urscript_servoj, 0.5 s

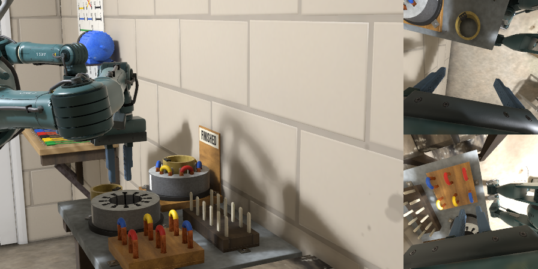R joints 98 65 -90 133 98 -93 -22, 326 -230 1029, 0 0 -100, -100 0 0, 23. L joints 118 69 -108 128 -79 90 -32, 348 269 1047, 2 1 -100, -100 0 -2, 110. Torso joints 421. Base. Camera -1 -1438 1367, 39 90 -20, 92 -40 -2
servoj([1.7183, 1.1344, -1.5691, 2.3234, 1.7113, -1.6272, -0.3789]) # right
rq_move(201) # right
servoj([2.0543, 1.1971, -1.8930, 2.2353, -1.3736, 1.5668, -0.5602]) # left
rq_move(0) # left
set_torso([0.421])
set_base([0.000, 0.000, 0.0000])

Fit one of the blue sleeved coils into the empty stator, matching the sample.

servoj([1.5657, 1.1351, -1.6547, 2.3330, 1.5103, -1.5090, -0.3806]) # right
set_base([0.000, 0.000, 0.0001])
